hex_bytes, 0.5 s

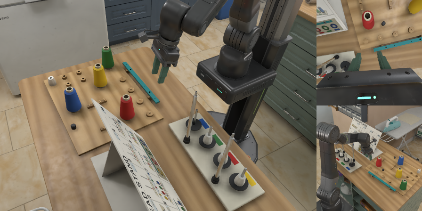R 23 583 716, -19 98 -8, -39 0 92, 44. Base. Camera 764, 3 72 70, 100 -4 0

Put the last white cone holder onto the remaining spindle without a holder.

C47BEF9757F484E83F98A800800800
